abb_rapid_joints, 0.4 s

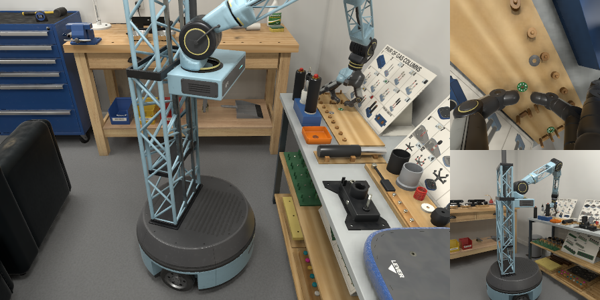R joints -7 55 34 98 -35 43 -103, 615 372 800, -12 3 -99, -94 32 12, 19, tips 0 -22 158, 30 123 158, 0 20 160, -30 125 157. Torso joints 509. Base. Camera 493 -1124 1450, -24 80 -55, 96 29 1
MoveAbsJ [-7.3,55.4,34.4,98.2,-34.7,42.6,-103.5], vmax, fine, tool0;
g_MoveTo 18.9;
Set_thumb [0.0,-22.3,158.2];
Set_index [30.3,123.2,158.4];
Set_middle [0.0,19.8,160.3];
Set_ring [-30.3,124.8,156.8];
Set_torso [508.8];
Set_base [0.0,0.0,0.0];

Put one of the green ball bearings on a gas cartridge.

MoveAbsJ [-7.4,55.7,34.1,98.4,-35.1,41.8,-103.3], vmax, fine, tool0;
g_MoveTo 20.8;
Set_thumb [0.0,-22.4,158.3];
Set_index [30.3,125.0,157.3];
Set_middle [0.0,21.8,160.3];
Set_ring [-30.3,124.7,156.9];
